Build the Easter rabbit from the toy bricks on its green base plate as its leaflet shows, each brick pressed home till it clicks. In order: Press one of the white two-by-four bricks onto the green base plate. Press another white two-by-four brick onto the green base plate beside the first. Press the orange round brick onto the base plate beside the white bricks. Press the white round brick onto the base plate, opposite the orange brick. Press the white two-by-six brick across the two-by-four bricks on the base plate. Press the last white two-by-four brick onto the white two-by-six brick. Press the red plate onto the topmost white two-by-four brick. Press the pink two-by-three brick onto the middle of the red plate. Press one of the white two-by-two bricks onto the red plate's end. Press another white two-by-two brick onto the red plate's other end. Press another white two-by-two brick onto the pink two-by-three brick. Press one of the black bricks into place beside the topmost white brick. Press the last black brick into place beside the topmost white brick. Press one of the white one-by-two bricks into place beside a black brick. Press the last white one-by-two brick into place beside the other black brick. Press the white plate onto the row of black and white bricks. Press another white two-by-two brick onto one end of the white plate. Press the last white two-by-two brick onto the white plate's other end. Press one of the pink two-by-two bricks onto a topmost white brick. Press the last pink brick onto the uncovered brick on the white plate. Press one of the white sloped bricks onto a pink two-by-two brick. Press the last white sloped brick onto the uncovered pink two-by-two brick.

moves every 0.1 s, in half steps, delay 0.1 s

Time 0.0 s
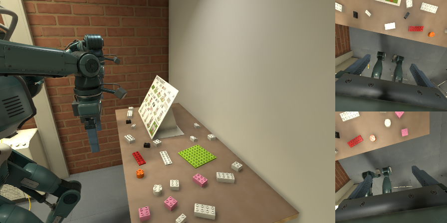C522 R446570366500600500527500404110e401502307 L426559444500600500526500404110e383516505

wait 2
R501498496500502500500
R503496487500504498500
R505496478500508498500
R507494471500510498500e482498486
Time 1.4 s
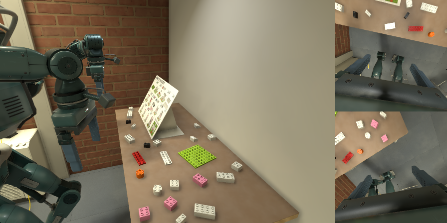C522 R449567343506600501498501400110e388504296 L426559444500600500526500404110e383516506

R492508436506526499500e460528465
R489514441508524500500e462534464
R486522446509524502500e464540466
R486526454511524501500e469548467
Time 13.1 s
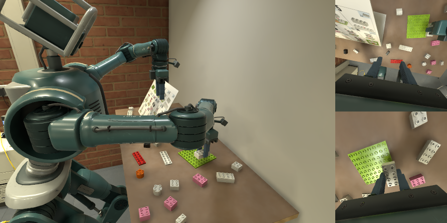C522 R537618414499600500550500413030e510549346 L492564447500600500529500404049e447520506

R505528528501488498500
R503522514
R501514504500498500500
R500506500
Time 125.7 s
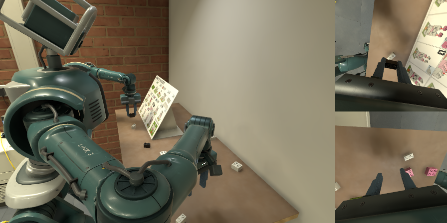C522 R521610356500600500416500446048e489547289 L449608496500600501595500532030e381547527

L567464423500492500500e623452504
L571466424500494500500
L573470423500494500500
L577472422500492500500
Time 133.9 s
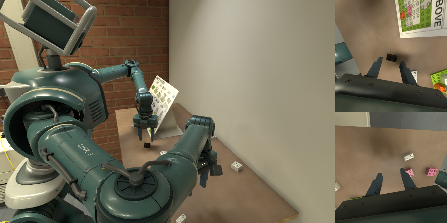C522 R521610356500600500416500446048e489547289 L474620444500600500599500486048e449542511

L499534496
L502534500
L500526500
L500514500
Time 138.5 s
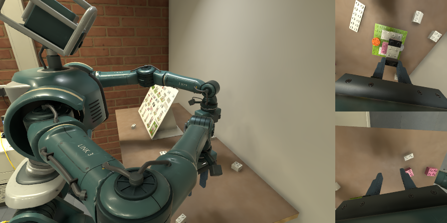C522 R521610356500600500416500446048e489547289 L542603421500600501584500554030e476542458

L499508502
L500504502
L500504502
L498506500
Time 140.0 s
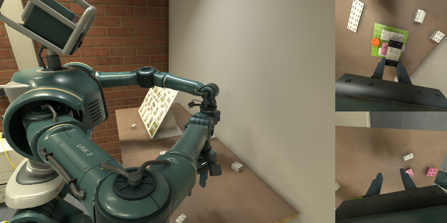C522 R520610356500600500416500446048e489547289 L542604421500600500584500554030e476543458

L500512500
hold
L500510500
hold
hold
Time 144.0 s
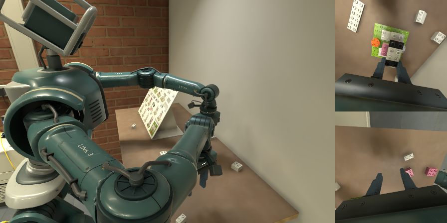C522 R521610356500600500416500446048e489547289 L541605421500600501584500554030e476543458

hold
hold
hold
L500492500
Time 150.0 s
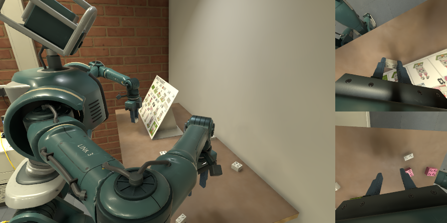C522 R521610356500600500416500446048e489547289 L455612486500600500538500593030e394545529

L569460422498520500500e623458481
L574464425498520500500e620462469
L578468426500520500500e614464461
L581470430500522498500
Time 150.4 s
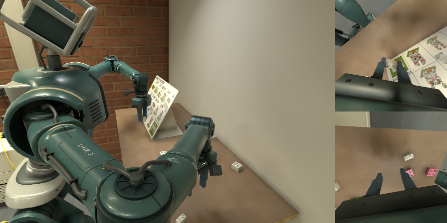C522 R521610356500600500416500446048e489547289 L469603469499600500551500586030e421537526

L581474436500520498500
L580478442500518500500
L585480445500520500500
L589482446498520499500
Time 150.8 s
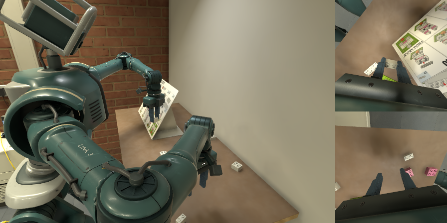C522 R521610356500600500416500446048e489547289 L486597455499600501563500578030e442531515

L596484448498520499500
L597486452500520498500
L603490457500520498500
L602494463500520498500
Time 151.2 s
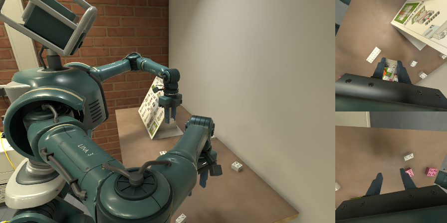C522 R521610356500600500416500446048e489547289 L509593443499600500575501566030e460532497

L592502472500518498500
L579508480501516498500
L559516489501512498500
L542518495
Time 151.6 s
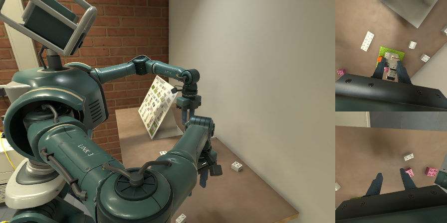C522 R521610356500600500416500446048e489547289 L527594437499600500583501556030e469535483

L523518500500504498500
L511514501
L504508501
hold
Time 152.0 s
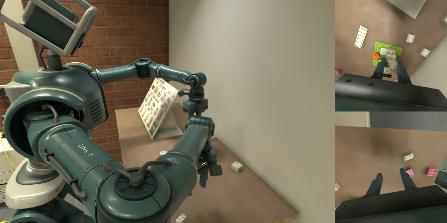C522 R521610356500600500416500446048e489547289 L531597436500600500584500554030e470537481

hold
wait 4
L500508502502498501500
L500516502
L500526500502500501500
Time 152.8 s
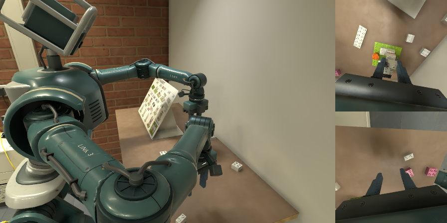C522 R521610356500600500416500446048e489547289 L532598436500600500584500554030e471537480

L502530500
L501526498
L501516498
L502508500
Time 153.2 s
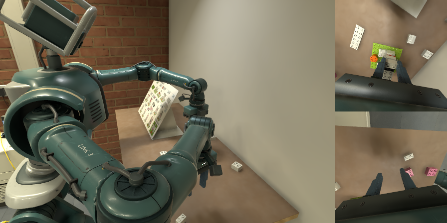C522 R521610356500600500416500446048e489547289 L532603436499600501584500554030e471540479

L502506501
L500504500
L498502499
L495504497e500494500
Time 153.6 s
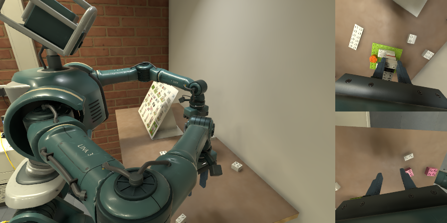C522 R521610356500600500416500446048e489547289 L532604436499600501584500554030e471541479

hold
hold
L502502501
L502506501
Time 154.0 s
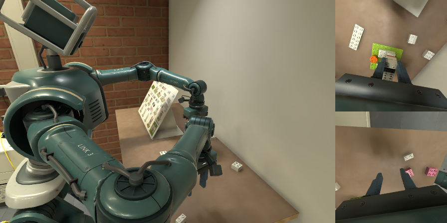C522 R521610356500600500416500446048e489547289 L532604436499600501584500554030e471540479

L500508500
L500512500
L500514500
hold
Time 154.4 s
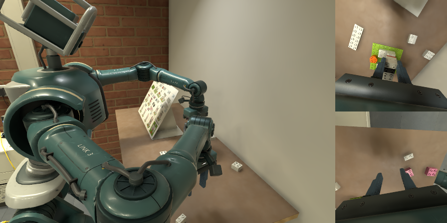C522 R521610356500600500416500446048e489547289 L532605436499600501584500554030e471540479

hold
L500506500
L500502500
L500500500
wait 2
L500500500500500500510
hold
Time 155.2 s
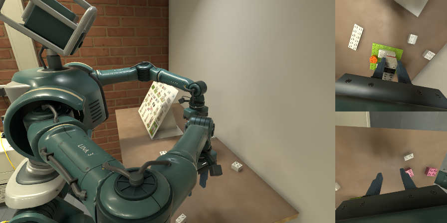C522 R521610356500600500416500446048e489547289 L532605436499600501584500554031e471540479

hold
hold
R497502495500498500500 L500492500
R488508486500494500500 L500476500
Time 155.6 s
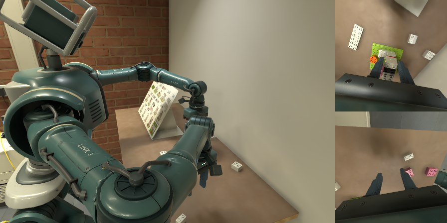C522 R521610356500600500416500446048e489547289 L532605436499600501584500554040e471540479

R479514474500488500500 L495454503
R470520464500484500500 L484438510
R465526459500482500500 L466426519
R464530458500482500500 L448418532
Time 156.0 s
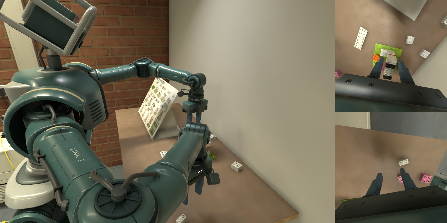C522 R515614349500600500423500437048e482548282 L528593438499600501584500554040e469534484

R470528462500484500500 L436418539
R478524472500488500500 L428420543500500500500
R485520483 L427424546
R492514492500498500500 L423424547
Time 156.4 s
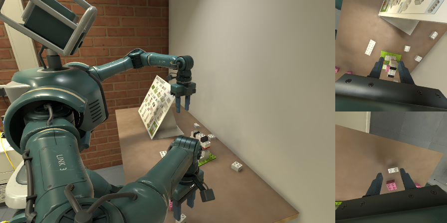C522 R510619343500600500428500430048e476549278 L516578446500600501584499554040e461526494

R498508499 L423428547
R500504500 L423428547e434468550
L427434546e435472544
L436444539499500502500e443480535
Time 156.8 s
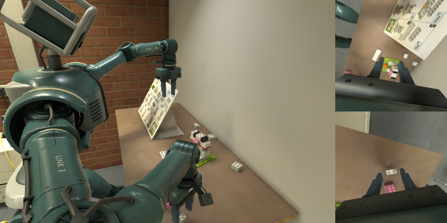C522 R509620342500600500429500430048e475550277 L498561457501600501584499554040e444518508

L450456531
L464468522
L479480514500500500500
hold
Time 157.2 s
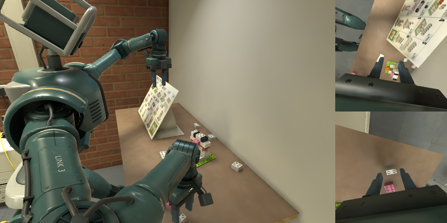C522 R509620342500600500428500430048e475550277 L490553462500600500584500554040e437516512

hold
hold
R500514500
R500526500500500502500
R500532500 L500500500
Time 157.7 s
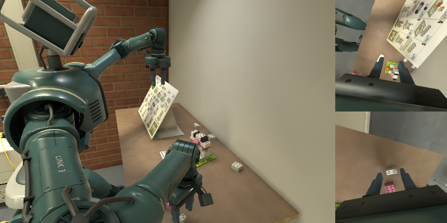C522 R509621342500600500428500430048e475550278 L490553462500600500584500554040e436516513

R500530500
R500522500
R500514500
R500506500
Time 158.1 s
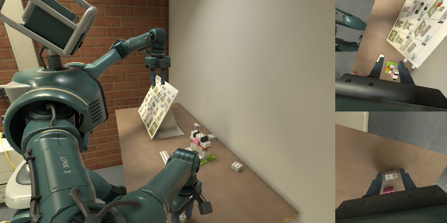C522 R509627342499600500428500430048e476551278 L490553462500600500584500554040e436516512

hold
hold
R500500500500502500472
hold
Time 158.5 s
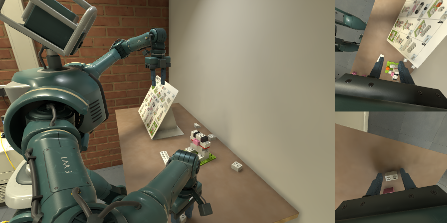C522 R509628342499600500428500431047e477552278 L490553462500600500584500554040e436516513

hold
hold
hold
hold
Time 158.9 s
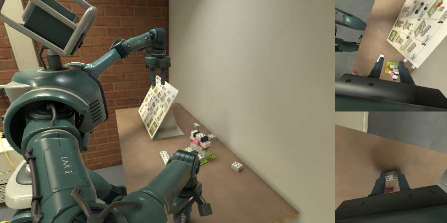C522 R509628342499600500428500431030e476552279 L490553462500600500584500554040e436516513

R500492500
R500476502
R505462513
R514452530500502500500
R524446552500506500500
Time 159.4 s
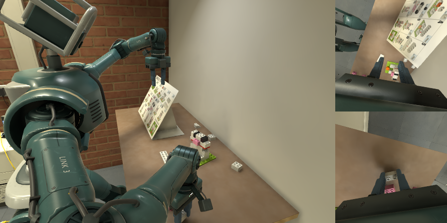C522 R510624343500600500428500431030e477551279 L490553462500600500584500554040e436516513

R532444570500506500500e562482550
R536448584500506500500
R539450589500506500500
R540454591500506500500
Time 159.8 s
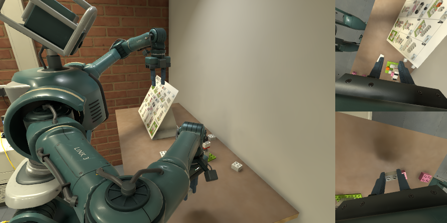C522 R516612357500600500425500434030e488548288 L490553462500600500584500554040e436516512

R540458591500506500500
R540462593500508498500
R540464593501508498500
R540466593502506500500
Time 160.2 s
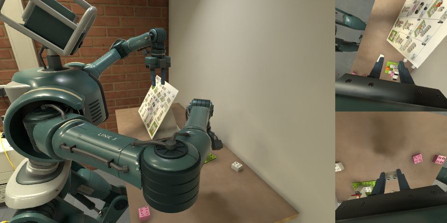C522 R525603376499600500422499438030e501545306 L490553462500600500584500554040e436516512

R541468595502506500500
R543472594500506500500
R543476596500506498500
R540482591501506498500
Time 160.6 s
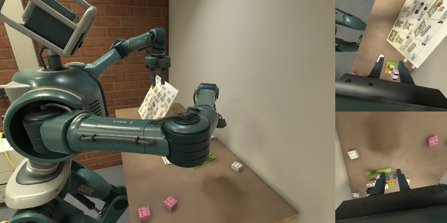C522 R534596399499600500419499442030e509542332 L490553462500600500584500554040e436516512

R535490580501504498500
R528500561500504500500
R519512543
R513518526501502498500
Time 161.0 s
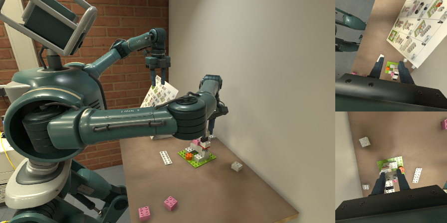C522 R540594414499600500417499445030e510541345 L490553462500600500584500554040e436516512

R507516513
R503510503
R500506500
hold
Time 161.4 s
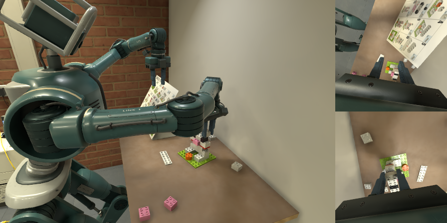C522 R542597417500600500416500445030e510543349 L490553462500600500584500554040e436516512

hold
R502500500
hold
hold
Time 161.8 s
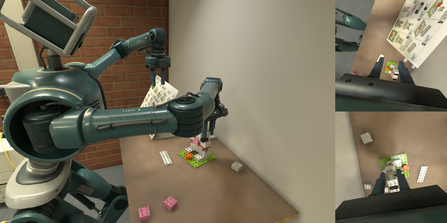C522 R542597417500600501416500445030e510543349 L490553462500600500584500554040e436516513

hold
R505508503
R510518506498500500500
R510528506
R503530503
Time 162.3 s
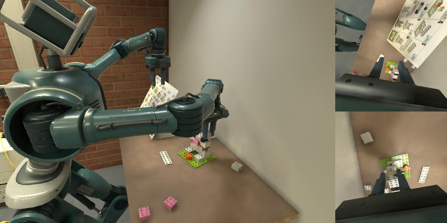C522 R544601418499600500416499445030e510545352 L490553462500600500584500554040e436516513

R498526500
R498516500
R498508500
R498506499
